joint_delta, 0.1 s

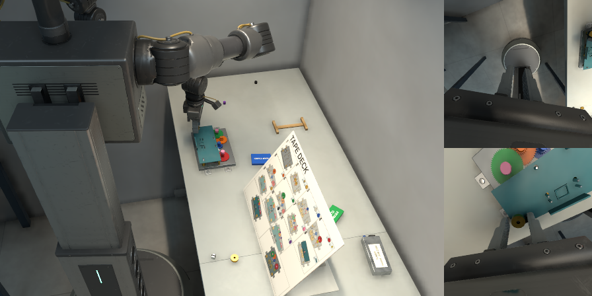R joints 70 46 -114 112 -58 -27 -110, 373 -308 56, 0 0 -100, -99 14 0, 34. L joints 109 -2 -105 119 -67 10 10, 372 5 314, 0 0 -100, -34 -94 0, 19. Torso joints 930. Base. Camera -882 -363 1231, 70 -2 -72, -3 -100 1

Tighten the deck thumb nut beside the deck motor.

R527493457505527507198500 L502501501501500502500500 T499 B500500500
